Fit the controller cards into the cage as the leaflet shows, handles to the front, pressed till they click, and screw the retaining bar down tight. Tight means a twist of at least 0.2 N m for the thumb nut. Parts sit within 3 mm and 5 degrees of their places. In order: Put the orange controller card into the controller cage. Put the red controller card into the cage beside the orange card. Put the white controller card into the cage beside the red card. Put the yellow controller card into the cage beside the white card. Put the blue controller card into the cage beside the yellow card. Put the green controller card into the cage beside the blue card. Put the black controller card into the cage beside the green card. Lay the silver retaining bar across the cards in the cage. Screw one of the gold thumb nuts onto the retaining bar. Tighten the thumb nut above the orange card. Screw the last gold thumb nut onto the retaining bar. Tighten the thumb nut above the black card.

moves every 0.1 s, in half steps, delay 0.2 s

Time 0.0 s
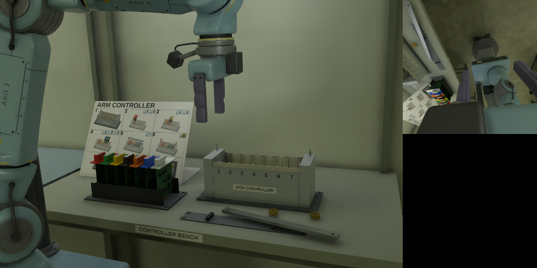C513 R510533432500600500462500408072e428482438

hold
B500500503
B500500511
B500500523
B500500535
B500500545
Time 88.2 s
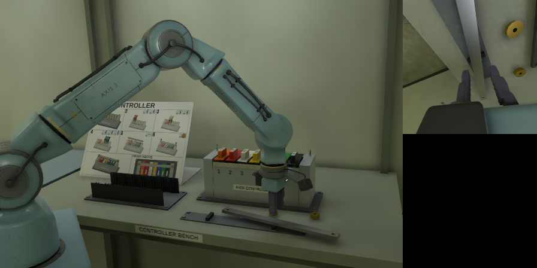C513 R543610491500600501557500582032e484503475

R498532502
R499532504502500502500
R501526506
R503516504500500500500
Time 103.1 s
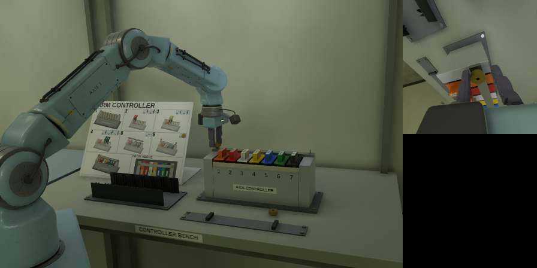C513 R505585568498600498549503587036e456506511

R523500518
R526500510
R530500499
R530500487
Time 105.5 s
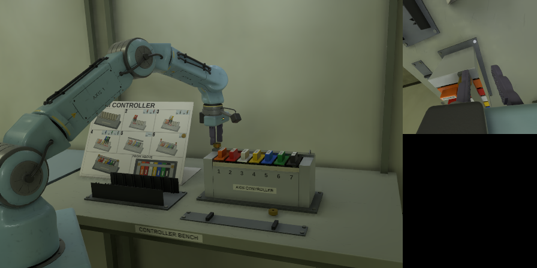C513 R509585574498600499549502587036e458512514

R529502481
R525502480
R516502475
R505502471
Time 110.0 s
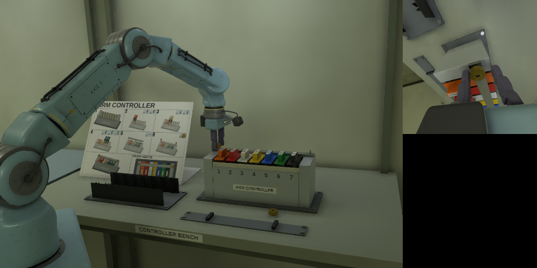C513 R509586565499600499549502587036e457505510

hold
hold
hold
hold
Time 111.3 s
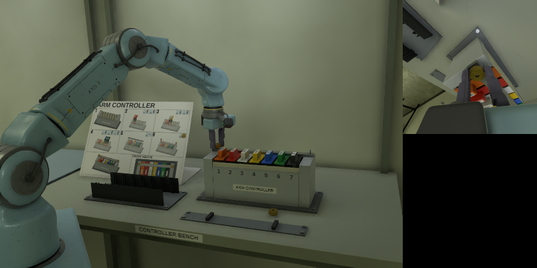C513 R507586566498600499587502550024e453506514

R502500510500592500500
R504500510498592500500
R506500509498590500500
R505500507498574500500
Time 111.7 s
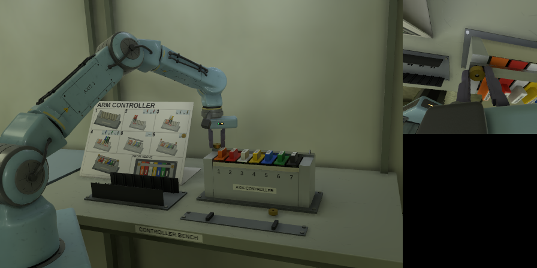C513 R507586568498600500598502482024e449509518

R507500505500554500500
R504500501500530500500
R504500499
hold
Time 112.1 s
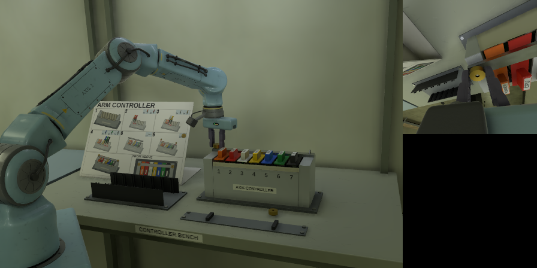C513 R508586570498600500579501439024e447512521

hold
R504500499500514500500
R504500501500526500500
R504500499498528500500
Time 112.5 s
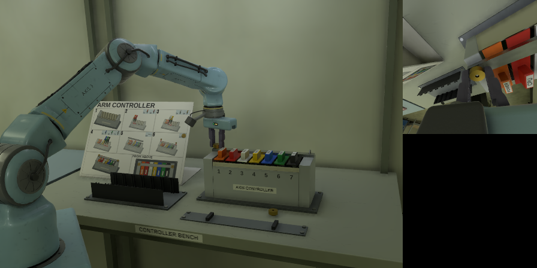C513 R508586570498600500577501436024e447512521

R504500499498526500500
R502500500500516500500
R502500500
R502500500500502500500
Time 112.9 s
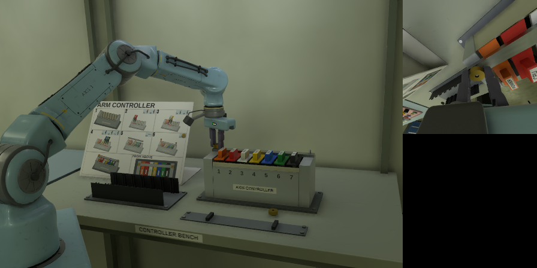C513 R508586570498600499563501423023e447513522

hold
hold
R502500500500520500500e493508507
R504500501500542500500
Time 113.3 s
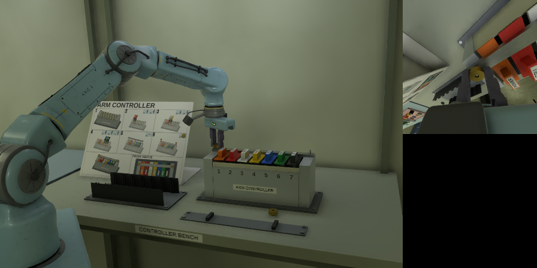C513 R508586570498600499562501422023e447513522

R506500501500552500500
R506500501500550500500
R504500501498532500500
R502500500498516500500
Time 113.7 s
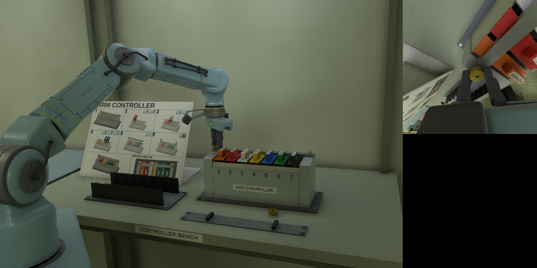C513 R509586571498600500539501408023e446516524

hold
hold
R502500500500504500510
R502500500500504500508
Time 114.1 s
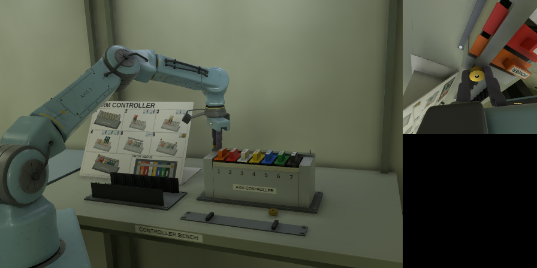C513 R509586571498600499530500405023e446516524

hold
hold
R500498498
R500486500
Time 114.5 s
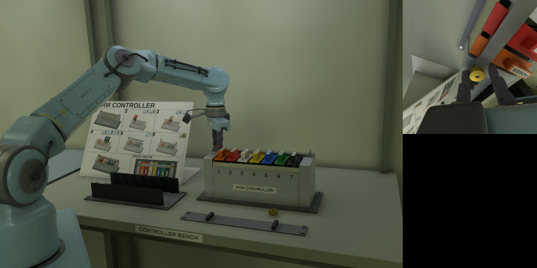C513 R509586571498600499529500404031e446517524

R502470500500502498500
R508452488504516497500
R517446471508534499507
R531464452512556498500
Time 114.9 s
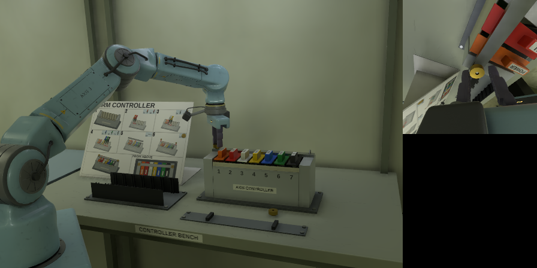C513 R510582571499600500526500404031e445514523

R543490440514572498500e492474487
R548500433516578497500e491482493
R546500434518580499500
R545498432518580501500
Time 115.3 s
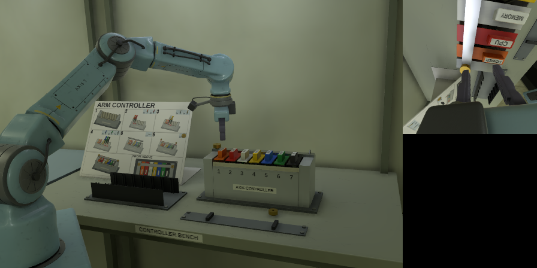C513 R517576560503600509482509402038e444507520

R546500434521578505500
R548500433524578508500
R547500431522578509500e519502491
R547500431522578511500e519506493
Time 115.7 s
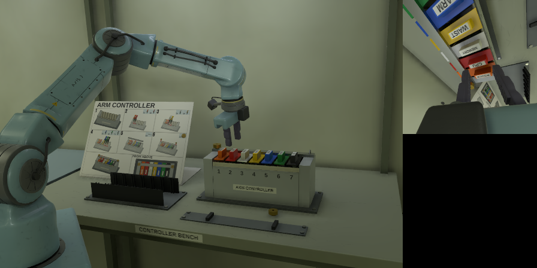C513 R527576545510597520429521433038e446504517

R546500434524576512500e523506492
R547500431529574513500e532504485
R546500434531572517500e537506482
R546500434532572519500
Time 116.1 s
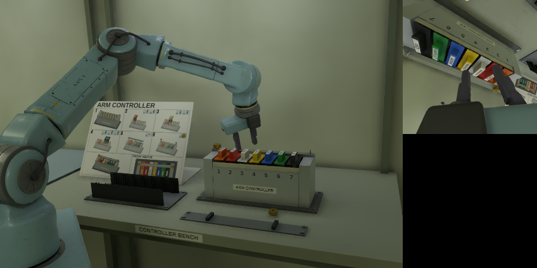C513 R538575530517594530403521488038e451506515

R546510436530570519500
R536542449525554514500
R525578467516536510500
R512600486507518505500e529558515
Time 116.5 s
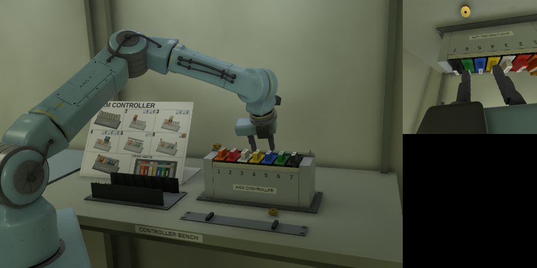C513 R548577516524588540410505543038e460509511

R503608495e525564518
R498604500e521562517
R500590500e518556513
R500566500
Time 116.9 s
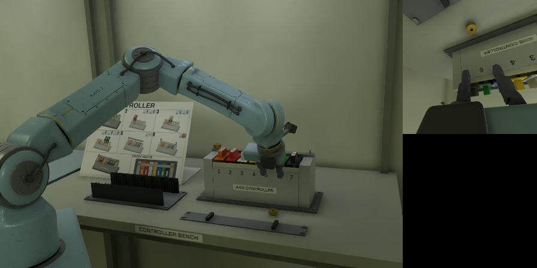C513 R550602513526587542415499553038e466522514

R500542502
R500518500
R500506500
R498500500
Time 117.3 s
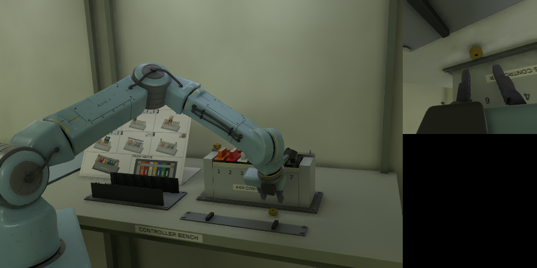C513 R550612513526587542415499553038e469529515

hold
R500500500
R500508500
R498518500
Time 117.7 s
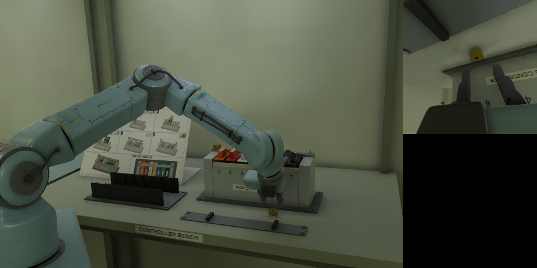C513 R550612513526587542415499553038e469529515

R498530500502500498500
R498534502
R496530503500500500500
R494522503
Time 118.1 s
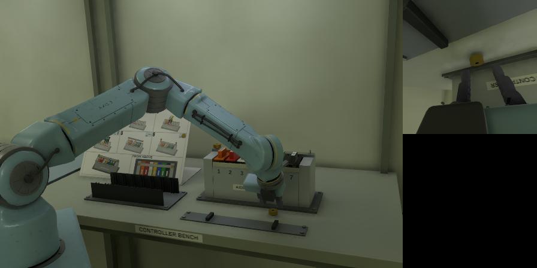C513 R550617513526587542415500553038e469532516

R494510503
hold
R500500500
R500500500500500500462
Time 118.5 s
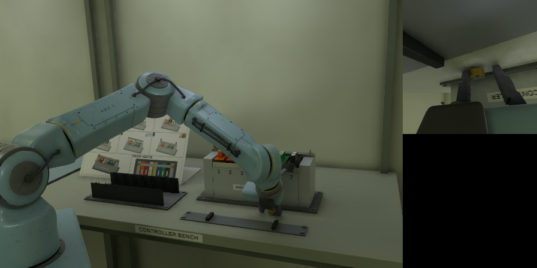C513 R549621514526587542415500553038e469534516

R500500500
hold
hold
hold
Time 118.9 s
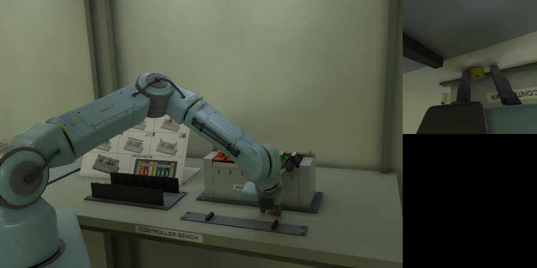C513 R549621514526587542415500553024e469534516

hold
R500498500
R500488500
R500472500e492486501
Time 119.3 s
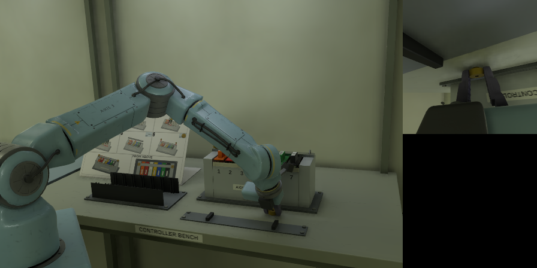C513 R549621514526587542415500553023e469534516

R500448500e488468498
R500426500e485450492
R500406498e480440489
R500400498e478438488
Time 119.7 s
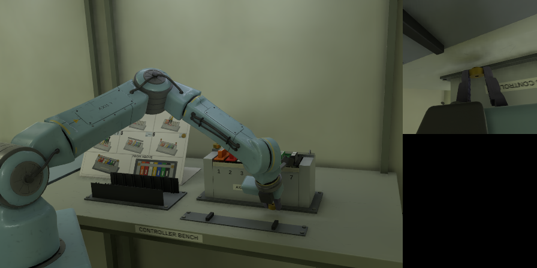C513 R549612514526587542415500553023e467527516

R500396500e475436484
R505396503e479444483
R519410517
R540430532500502500500
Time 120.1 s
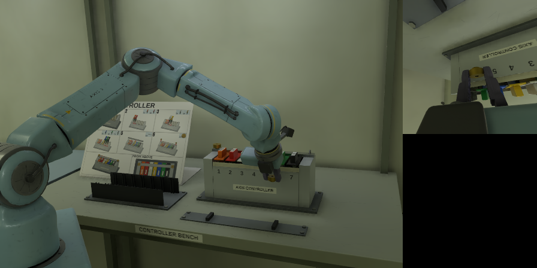C513 R549590514526587542415500553023e462513513

R563460550500504500500
R575486562
R578500564500502498500
R573500561500504498500
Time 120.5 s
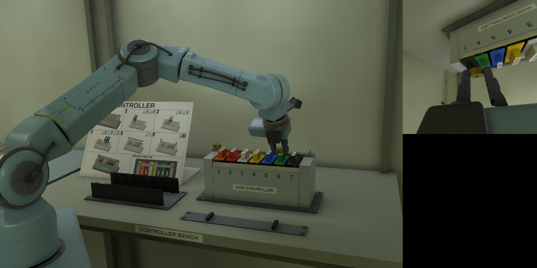C513 R559577522526587542416499554023e468517510

R564500554
R557502547502502500500
R547504539
R531510525
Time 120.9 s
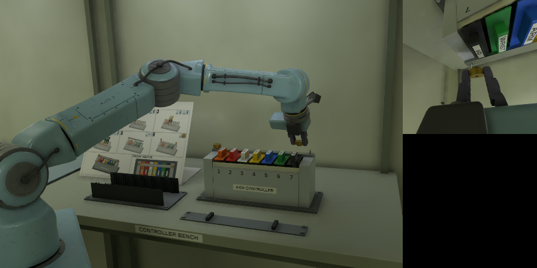C513 R574577535527587540417500556023e480530504

R516518513502500498500
R507514505
hold
hold
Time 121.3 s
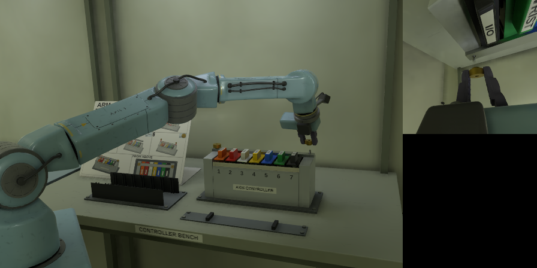C513 R579580540528587541418500557023e486536500

hold
R500504502
R503510504
R502512502
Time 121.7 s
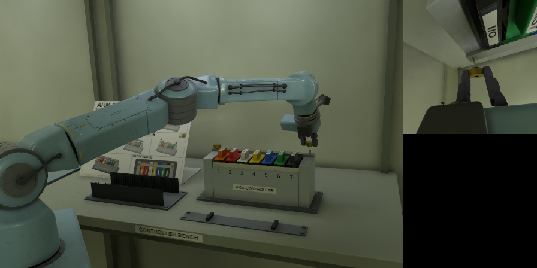C513 R580580540528587541418500557023e486536500

R502512500
R500512502
R500512502500500502500
R500510500
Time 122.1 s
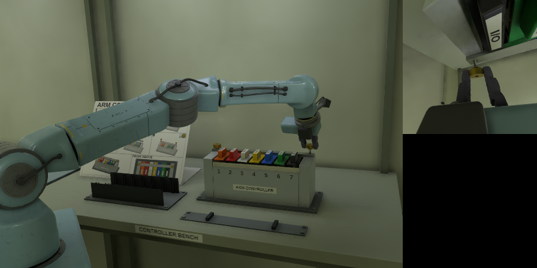C513 R580583540528587541418500557023e486538500

R500508498500502500500
R498506498500514500500e483502521
R498502498500530500500
R497502496500548500500
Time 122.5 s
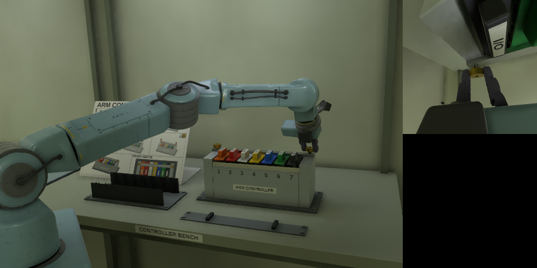C513 R580585540528587541419499558023e485539502

R497502494500560500500
R495502497500554500500
R498500498500540500500
R498500498500522500500
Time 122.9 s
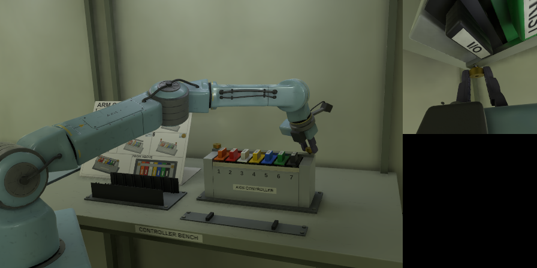C513 R579585539541587527445500584023e478539511

hold
hold
R500502500500500500513
hold
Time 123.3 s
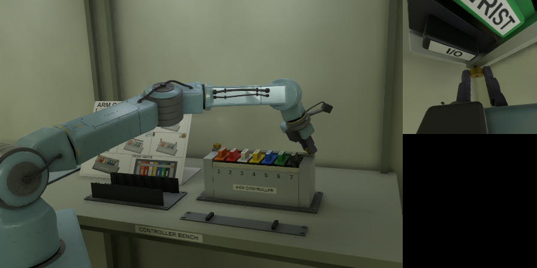C513 R579585539545587522457500590023e476540512

hold
hold
hold
R496496501
